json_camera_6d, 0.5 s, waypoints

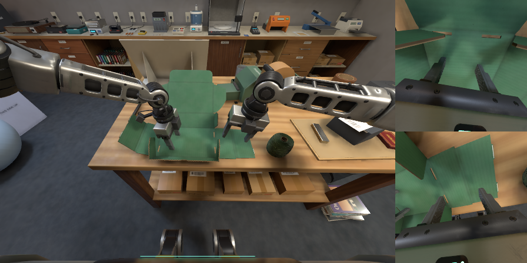R 140 17 486, -15 60 78, 98 21 3, 74. L -94 34 537, 13 68 72, 20 -73 65, 65. Base. Head 0 49. Camera 441, 0 -66 -75
{"right": {"position": [0.140, 0.017, 0.486], "rotation": [0.144, -0.769, 0.623, 0.978, 0.208, 0.031], "gripper": 0.074}, "left": {"position": [-0.094, 0.034, 0.537], "rotation": [-0.970, -0.061, 0.237, 0.204, -0.734, 0.647], "gripper": 0.065}, "base": [0.000, 0.000, 0.000], "head": [0.000, 0.849]}

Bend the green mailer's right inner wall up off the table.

{"right": {"position": [0.173, 0.023, 0.531], "rotation": [0.029, -0.748, 0.663, 0.999, 0.042, 0.005], "gripper": 0.110}, "left": {"position": [-0.095, 0.039, 0.544], "rotation": [-0.969, -0.060, 0.239, 0.205, -0.735, 0.647], "gripper": 0.065}, "base": [0.000, 0.000, 0.000], "head": [-0.002, 0.848]}
